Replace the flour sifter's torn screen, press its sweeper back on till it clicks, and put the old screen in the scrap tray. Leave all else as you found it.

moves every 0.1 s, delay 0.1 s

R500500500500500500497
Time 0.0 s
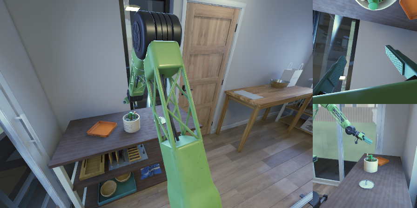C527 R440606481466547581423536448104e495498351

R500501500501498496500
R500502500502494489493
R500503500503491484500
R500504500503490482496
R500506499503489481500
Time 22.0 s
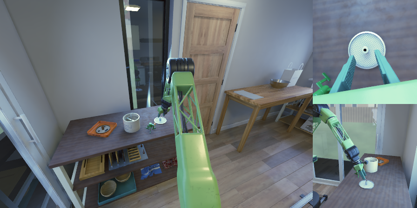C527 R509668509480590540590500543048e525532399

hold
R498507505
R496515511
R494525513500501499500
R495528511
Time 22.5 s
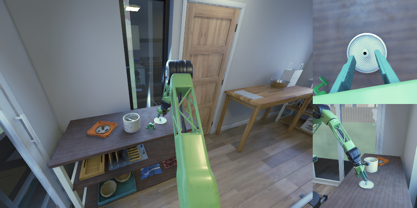C527 R507674512481590540590500543048e523537404

R497524508
R499518503
R499508500500500500500
hold
hold
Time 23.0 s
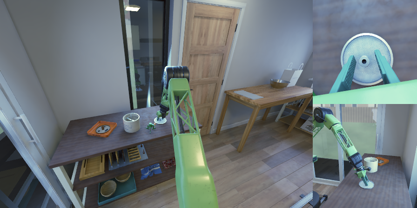C527 R507682514482590540590500543048e523543408

R500501500500500500460
R500501500500500500460
R500500500500500500460
R500499500500500500464
R500500500
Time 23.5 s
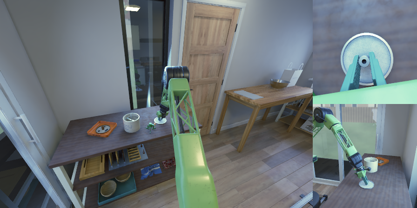C527 R507682514482590540590500543021e523543408

hold
hold
hold
R500495500
R499489499
R495483497500499500500
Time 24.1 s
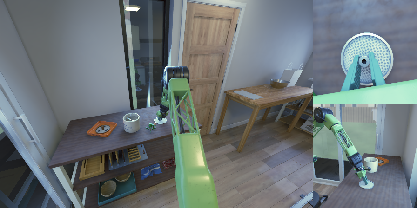C527 R507681514482590540590500543020e523541407

R490478495500498500500
R481471492500497500500
R472466488500497500500
R467464485500496500500
R466465484500496500500
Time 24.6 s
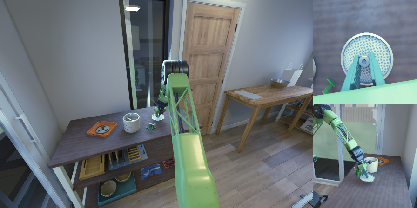C527 R496666510480590539588499547020e517531398

R464466485500496500500
R462467484499496500500
R462469483499497500500
R461471482500497500500
R460476482500496500500
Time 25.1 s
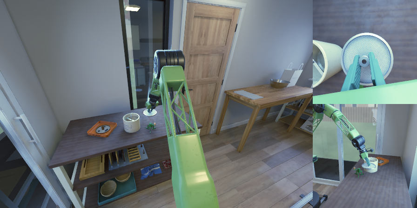C527 R478649502478590537585499552020e509522388

R461480483500496500500
R469488487500497501500
R479494491500498501500
R490498495
hold
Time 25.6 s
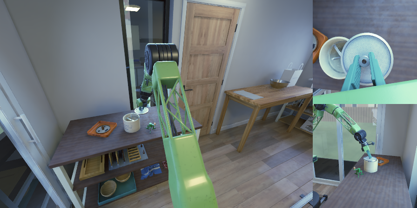C527 R460640494475590536582499557020e500517380

hold
hold
R492500497
R484499493
R475499489
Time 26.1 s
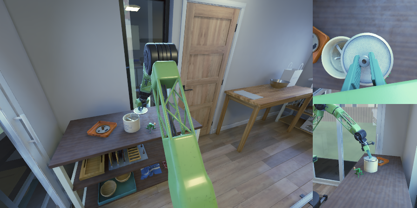C527 R457640493475590536582500557020e498516379

R470499487
R467500486
R468501486
R475503489
R483504493
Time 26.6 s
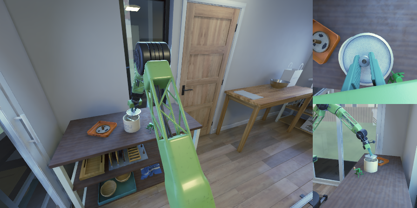C527 R442640486475590536582500557020e491515376

R492506496
R497507498
R500508500
R500510500
R501516500
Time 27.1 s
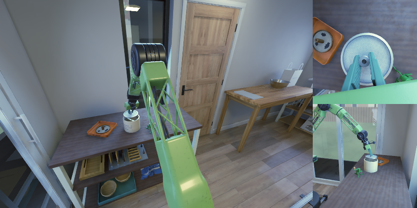C527 R437644484475590536582500557020e487517376

R501523500
R500527500
R500525500
R500518500
R500511500
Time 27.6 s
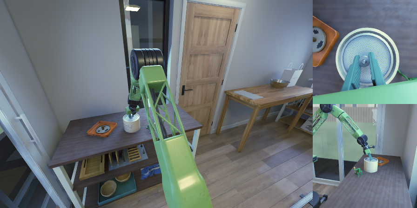C527 R437656484475590536582500557020e486522381

R500506500
hold
hold
R500502500500500499528
hold
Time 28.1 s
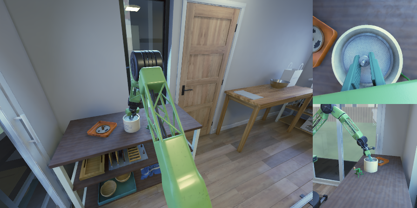C527 R437658484475590536582500557020e485523382

hold
hold
R500500500
hold
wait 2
R500492500
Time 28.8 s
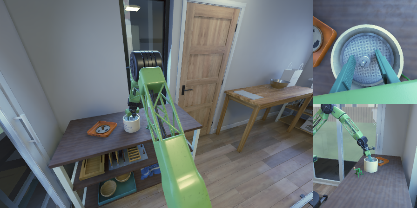C527 R437659484476590536582499557049e485523383

R500483500
R500473500
R503469499
R515474496500498500500
R530484493499497500500
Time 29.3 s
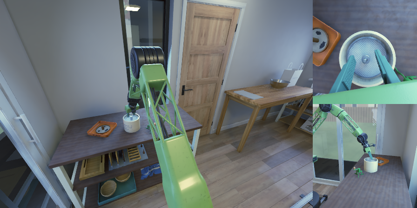C527 R439647484475590536582499558049e489517377

R539495491499497500500
R544502488500497500500
R545507489500496500500
R545510489499496500500
R544513489499497500500
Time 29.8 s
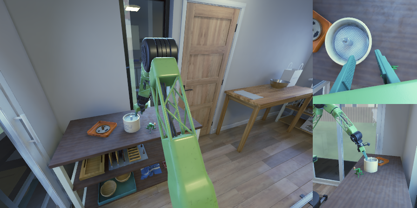C527 R459646479473590534578499563049e500512374

R542514489499497500500
R540516490500496500500
R535517491500497499500
R526515493499497499500
R516511495
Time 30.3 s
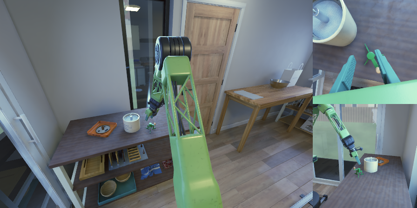C527 R481654473471590532574500567049e512511376

R508506498500499500500
hold
hold
R501500500
R500501501
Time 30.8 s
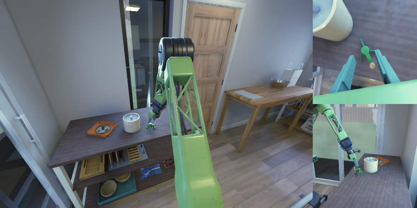C527 R486657472471590531572500569049e515512377

R496507504
R493516507
R492524508
R493528508
R495525505500500500500
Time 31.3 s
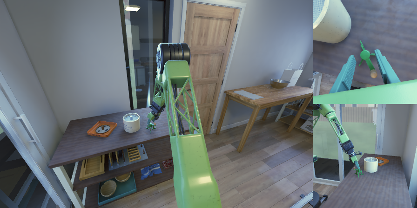C527 R483665475471590531572500569049e513516382

R498517502
R500507500
hold
R500500500
R500500500500500500460
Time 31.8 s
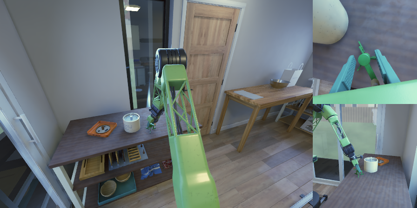C527 R482671475471590531572500569049e511521388

R500500500500500500460
R500500500500500500460
R500500500500500500466
R500500500
hold
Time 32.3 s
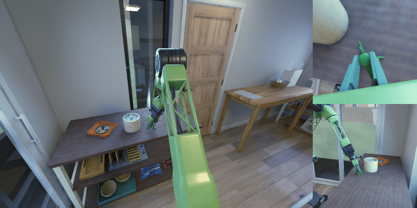C527 R482671475471590531572500569025e511521388

hold
hold
R500495500
R500489500
R500482500
R499476500
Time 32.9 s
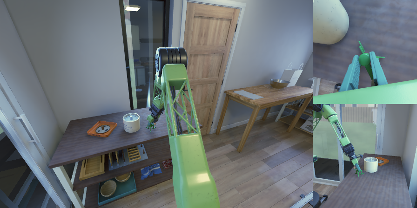C527 R482668475471590531572500569025e512519385

R497466500
R494456501
R490452501
R485452503
R479455504
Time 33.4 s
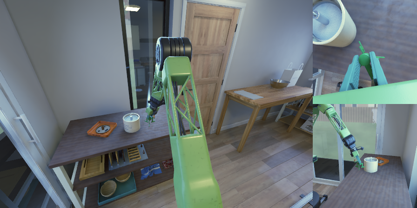C527 R479649476471590531572500569025e512510375

R473458505
R466464506
R461471507
R455482508
R452491508
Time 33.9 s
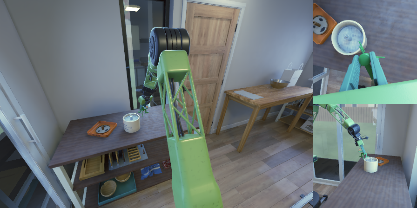C527 R463627479471591531572500569025e505505367

R453501508
R458509508
R468512506
R480511503
R491505501
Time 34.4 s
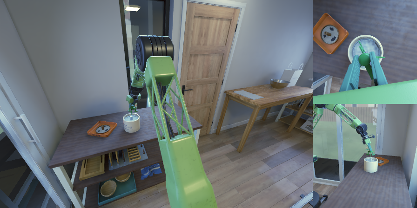C527 R440628483471591531572500569025e493511371

hold
hold
hold
R500505499
R500510499
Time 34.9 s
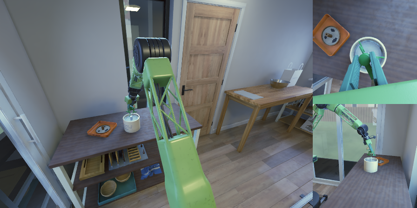C527 R438631483471590531572500569025e491512372

R500514500
R500516500
R500518500
R500518500
R500515500
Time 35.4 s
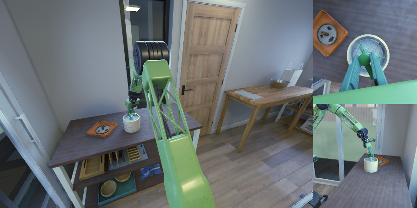C527 R438640483471590531572500569025e490516376

R500511500
R500509500
R500510500
R500510500
R500510500
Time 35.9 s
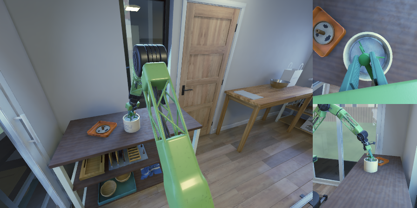C527 R438646483471590531572500569025e489518378

R500511500
R500514500
R500514500
hold
R501509499
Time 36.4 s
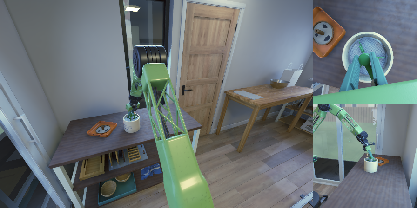C527 R437646484470590532572500569025e489518379

R501505499
R500501499
R500497499
hold
R501496500
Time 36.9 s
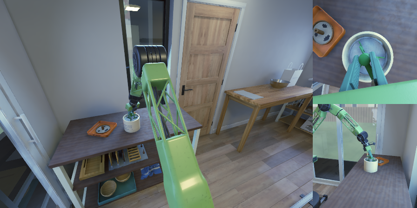C527 R437646483471590531572500569025e489518378

hold
hold
R500498499
R500500499500500500523
hold
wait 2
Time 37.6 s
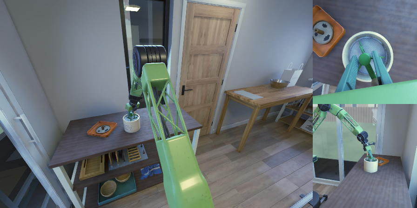C527 R437646483471590531572500569047e489518378

R500500500
R500493500
R501484500500500500511
R501475498
R502470496500500500524
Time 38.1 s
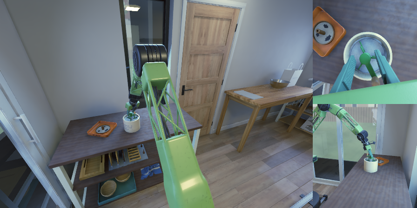C527 R438643483471591531572500569048e489517377

R504464489
R507460482500500500513
R510463473
R512471470
R510481475
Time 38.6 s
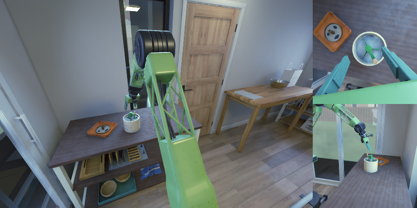C527 R441624475471590531572500569084e494506364

R507488482
R503496491
hold
hold
hold
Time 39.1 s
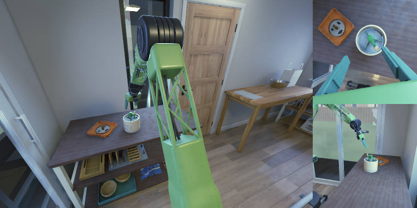C527 R444617467471590531572500569084e498500355

R501500500
hold
hold
hold
hold
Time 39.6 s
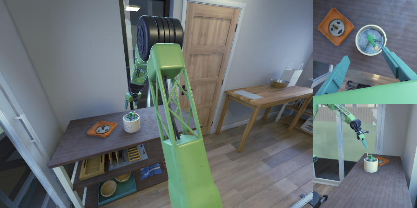C527 R444618467471590531572500569084e498500355

hold
hold
hold
hold
hold
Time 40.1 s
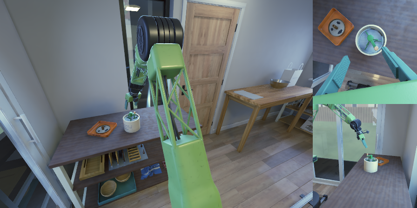C527 R444618467471591531572500569084e498500355

done
